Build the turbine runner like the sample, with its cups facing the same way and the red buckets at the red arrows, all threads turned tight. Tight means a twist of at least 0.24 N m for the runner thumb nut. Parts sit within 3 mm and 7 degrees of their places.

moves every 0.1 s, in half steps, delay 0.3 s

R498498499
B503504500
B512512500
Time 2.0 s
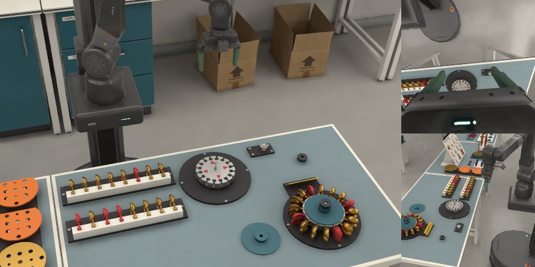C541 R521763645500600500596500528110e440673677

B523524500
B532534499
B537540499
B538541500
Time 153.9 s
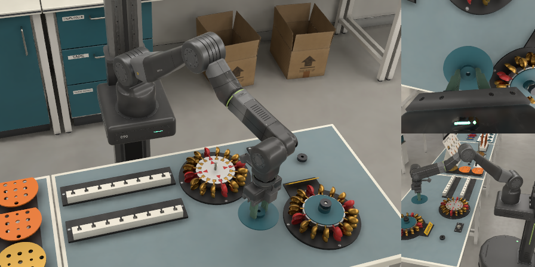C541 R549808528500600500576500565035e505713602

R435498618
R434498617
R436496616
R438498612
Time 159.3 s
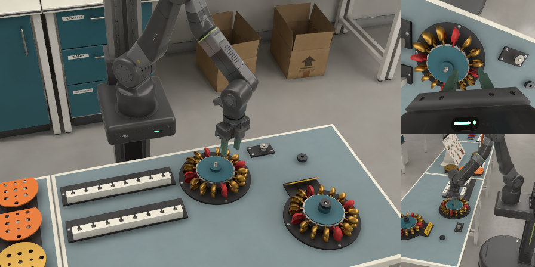C541 R538810595499600500576501565046e494684641

R582510570
R558516550
R531516528
R510512511
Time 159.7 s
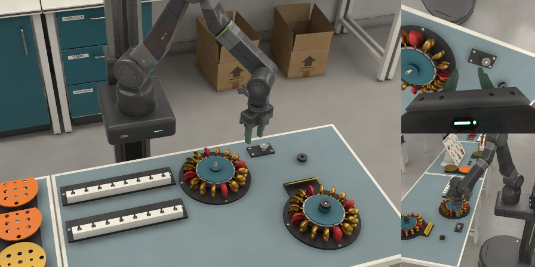C541 R558811611500600500576501565046e504688648

hold
hold
R498498499
hold
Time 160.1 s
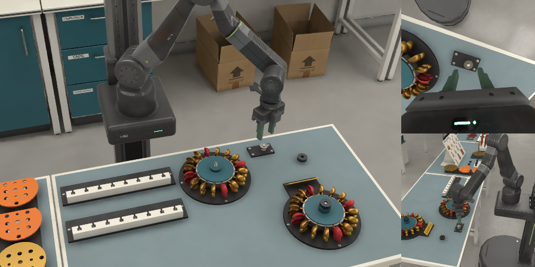C541 R565814617500600500576500565046e508690649

hold
R498508499
R498522499
R498542499
R497556501
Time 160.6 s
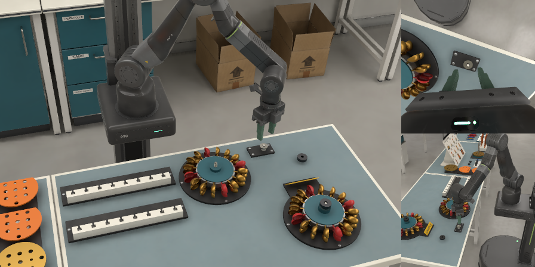C541 R565815616500600500576500565046e508690649

R497548501
R497530501
R497512501
hold
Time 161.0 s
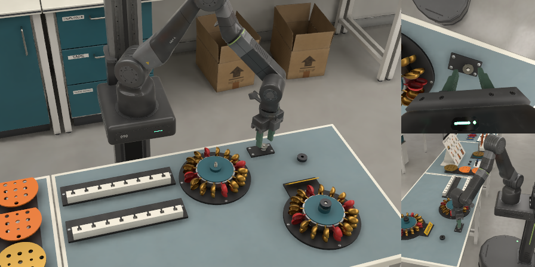C541 R565825616500600500576500565046e514695647

hold
R498498499500500500460
R498498499500500500460
R497500501500500500460
hold
R499498502500500500460
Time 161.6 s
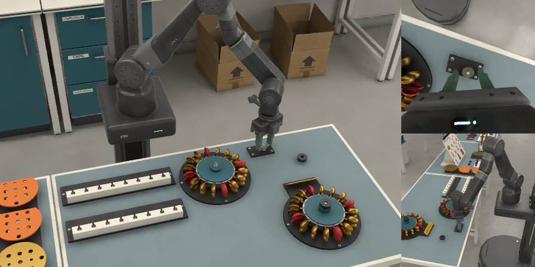C541 R565827616500600500576500565046e515696647

R500498500500500500474
hold
hold
hold
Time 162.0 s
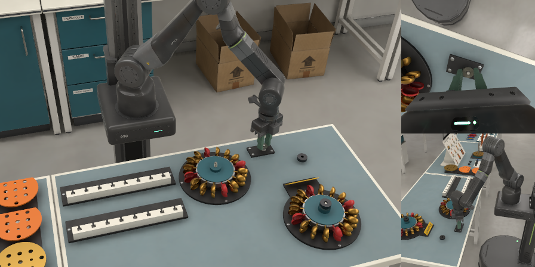C541 R565827616500600500576500565026e515696647

hold
R497498501
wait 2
R497486501
R496470498
R488444492
R477424483
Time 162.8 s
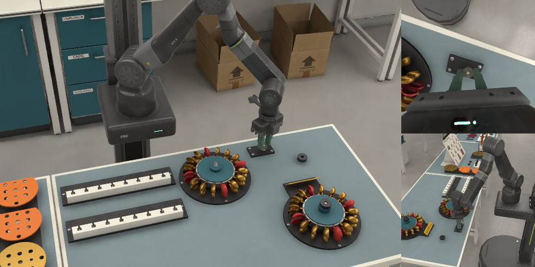C541 R565826616500600500576500565026e514696647

R451426463
R427442443
R414468430
R411488427
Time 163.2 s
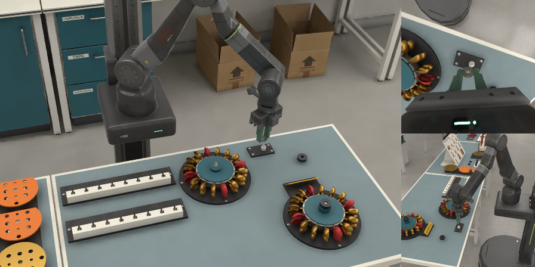C541 R560812612500600500576500565026e504688647

R409498426
R409500426
R408500428
R413500432
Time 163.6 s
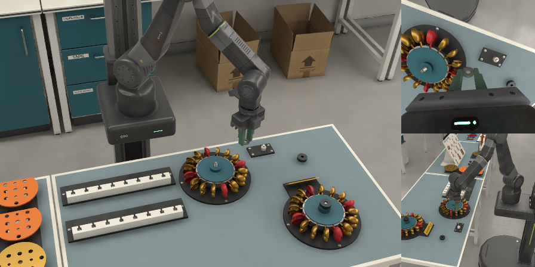C541 R541808597500600501576500565026e493684641

R432504448
R455508465
R477514483
R492516494
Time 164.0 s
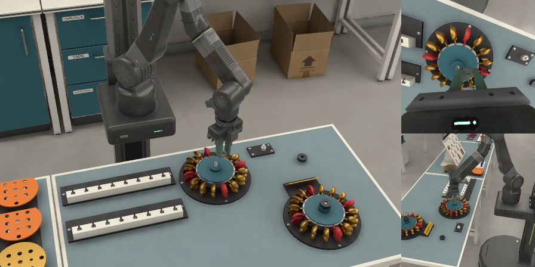C541 R524809583500600501576499565026e486683634

R497512501
hold
hold
hold
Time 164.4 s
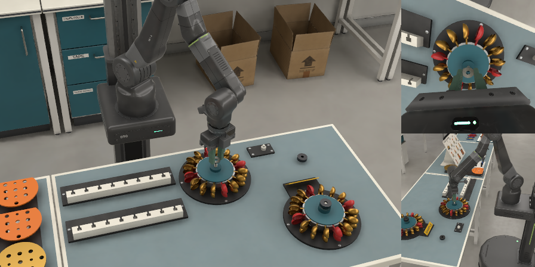C541 R521812580500600500576500565026e487684632

R499500502
R499504502
R497508501
R497508501
R497508501
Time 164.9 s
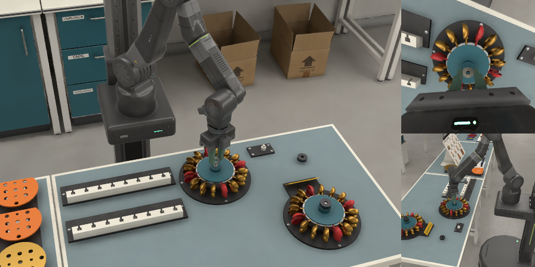C541 R521812581500600500576500565026e487684631

R499508502
R497512501
R496512503
R496512503
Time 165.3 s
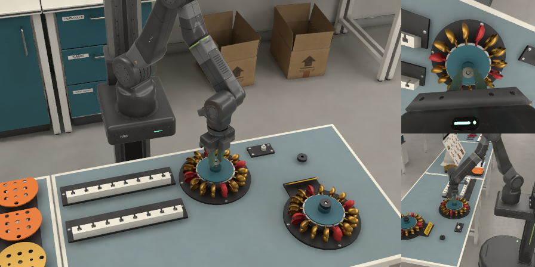C541 R521814581500600500576500565026e488685630

R497510501
R500508500
R501502498
R500500500
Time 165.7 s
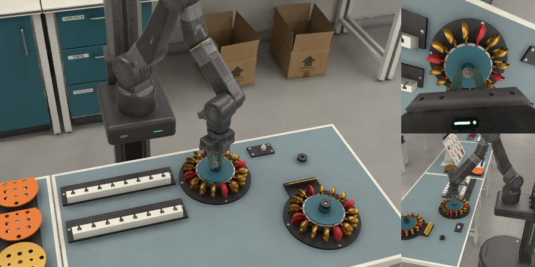C541 R521817581500600500576500565026e490686629

R497498501
hold
hold
hold
R497500501500500500526
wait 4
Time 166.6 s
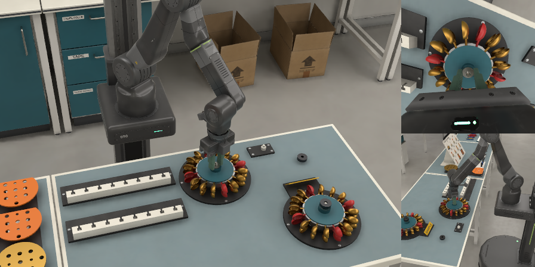C541 R521818580500600500576500565026e490686629

R499498502
R499490502
R499476502
R505466504498486499500
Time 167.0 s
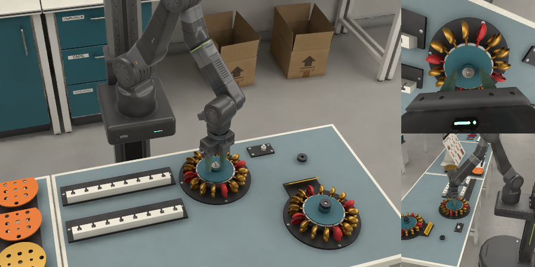C541 R521818580500600500576500565052e490686629

R518464509498464499500
R543472516500438500500
R570486524500414500500
R587496530500398500500
